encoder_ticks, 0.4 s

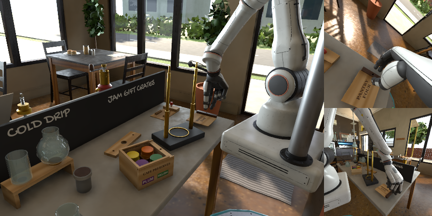R joints 11 11 134 -55 38 94, 469 -139 851, -4 20 -98, 22 -95 -21, 32, tips 21 40 177, 33 93 178, 9 93 178, -14 57 94, -30 56 84. Torso joints 514. Base. Camera -212 884 1322, 66 -65 -38, -69 -72 4
2169,2169,3569,1426,2483,3120,32,21,40,177,33,93,178,9,93,178,-14,57,94,-30,56,84,514,0,0,2048

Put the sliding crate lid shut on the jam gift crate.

2170,2231,3569,1363,2436,3207,21,21,46,175,33,90,178,9,89,177,-14,57,93,-30,56,84,514,0,0,2048
